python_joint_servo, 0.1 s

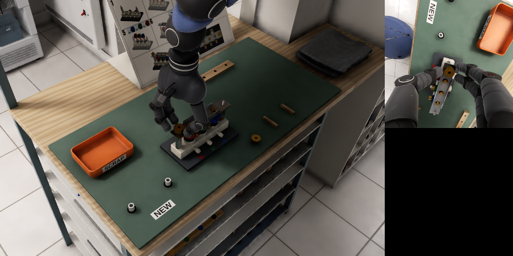R joints 115 14 -110 102 -71 18 169, 729 60 127, 4 0 -100, 99 15 4, 28, tips 0 -26 176, 15 25 178, -15 24 178. Torso joints 605. Base. Camera 297 534 785, 44 -54 -72, -75 -66 4
arm.servo_j([2.011, 0.243, -1.921, 1.787, -1.246, 0.317, 2.947])
arm.gripper.move(0.028)
arm.move_thumb(0.000, -0.026, 0.176)
arm.move_index(0.015, 0.025, 0.178)
arm.move_middle(-0.015, 0.024, 0.178)
torso.move(0.605)
base.move(0.000, 0.000, 0.000)

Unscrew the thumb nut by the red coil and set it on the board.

arm.gripper.move(0.020)
arm.move_thumb(0.000, -0.022, 0.176)
arm.move_index(0.015, 0.021, 0.178)
arm.move_middle(-0.015, 0.019, 0.177)
